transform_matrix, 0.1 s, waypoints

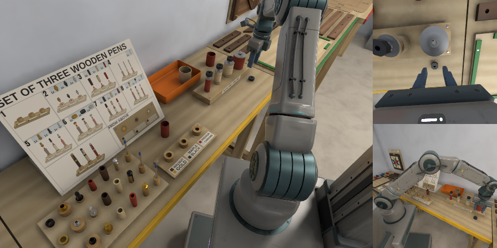R 113 -630 948, 0 -1 -100, -44 -90 1, 39. Base. Camera 217 312 1495, 12 -67 -73, -97 -23 5
matrix: 0.899 -0.437 0.002 0.113 -0.437 -0.899 -0.009 -0.630 0.006 0.007 -1.000 0.948; gripper: 0.039
base: 0.000 0.000 0.000

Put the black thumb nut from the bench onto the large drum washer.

matrix: 0.899 -0.437 0.002 0.101 -0.437 -0.899 -0.011 -0.623 0.007 0.009 -1.000 0.902
